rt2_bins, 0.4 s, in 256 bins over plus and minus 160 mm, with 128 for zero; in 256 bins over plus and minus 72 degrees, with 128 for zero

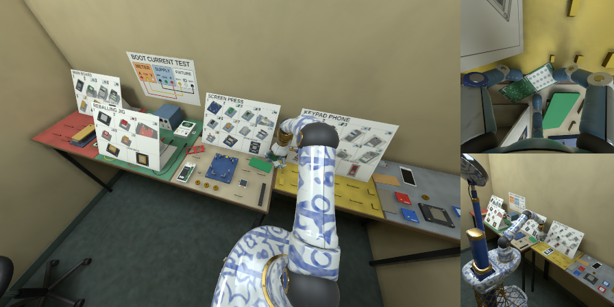R 604 59 4, -7 -3 -100, -87 49 4, 53, tips 0 -34 135, 30 18 135, -30 17 135. Base. Camera 14 171 727, 62 17 -77, 27 -96 0

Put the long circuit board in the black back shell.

0 128 128 128 127 127 129 169 128 131 126 125 126 125 131 127 125 128 128 128
